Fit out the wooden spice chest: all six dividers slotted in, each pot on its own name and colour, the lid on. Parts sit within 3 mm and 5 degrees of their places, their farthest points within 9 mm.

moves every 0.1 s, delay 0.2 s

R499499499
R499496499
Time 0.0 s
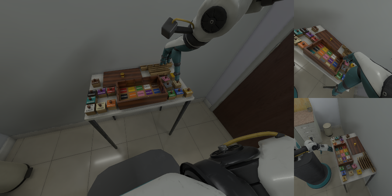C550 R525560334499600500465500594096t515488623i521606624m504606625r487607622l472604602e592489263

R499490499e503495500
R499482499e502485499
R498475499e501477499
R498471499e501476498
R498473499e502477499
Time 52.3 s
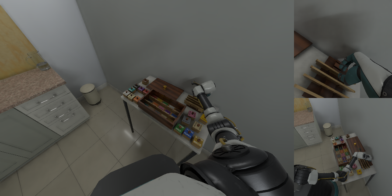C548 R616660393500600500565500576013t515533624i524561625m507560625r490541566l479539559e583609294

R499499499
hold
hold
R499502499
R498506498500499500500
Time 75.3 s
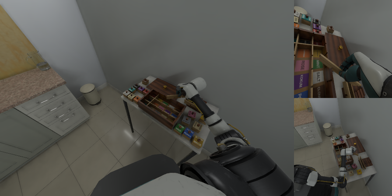C548 R559641383498600504474496596000t515541624i522556625m505555625r491540561l481535558e588613283

R461500496501479501500
R461500496500479501500
R461502496500479501500
R461503496500480501500
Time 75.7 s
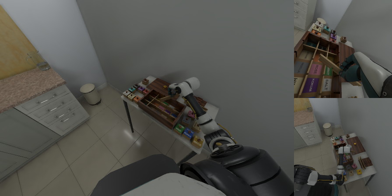C548 R544641382497600504447495585000t515541624i522556625m505555625r491540561l481535558e579618286

R463504496501481501500
R467505497501482501500
R475506497500486500500
R483505498500491500500
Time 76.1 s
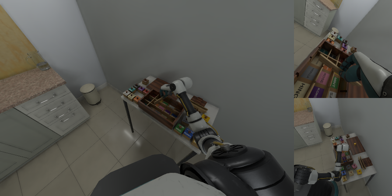C548 R530643381494600504427493568000t515541624i522556625m505555625r491540561l481535558e568621290

R491504498
R496503498
R499501498500500500500
hold
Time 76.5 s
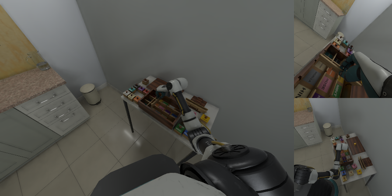C548 R526646380494600503422493562000t515541624i522556625m505555625r491540561l481535558e564622291

hold
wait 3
R500500500498497499500
R500502501497495499500
R499503501497496499500
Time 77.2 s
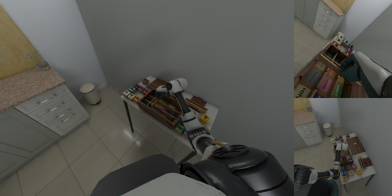C548 R526646380494600502421494561000t515541624i522556625m505555625r491540561l481535558e564622292

R499502500
R499501499500499499500
R498501498502498499500
R497501499502497499500
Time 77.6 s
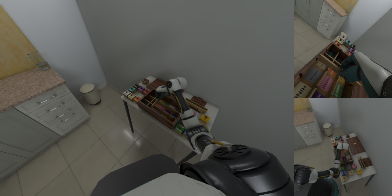C548 R526648381495600500419496558000t515541624i522556625m505555625r491540561l481535558e562621293

R497501499502497498500
R498502499
R499503498502500499500
R500505496502501499500
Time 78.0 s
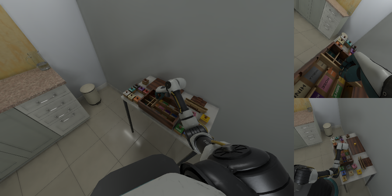C548 R525649381497600502417497555000t515541624i522556625m505554625r491540561l481535558e561621293

R501505495
R501506496
R501505498
R500505500499501500500
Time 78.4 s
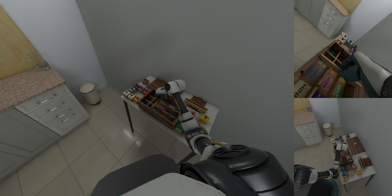C548 R525651380498600504417496556000t515541624i522556625m505554625r491540561l481535558e561623291

R498502501499502500500
R497501501500503500500
R497500500500504500500
R497500500
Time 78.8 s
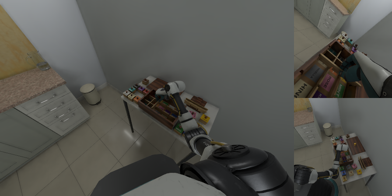C548 R525653380498600503418497558000t515541624i522556625m505554625r491540561l481535558e560623291

R498501499500501501500
R499502498500498501500
R499502497500497500500
R499501497500499500500
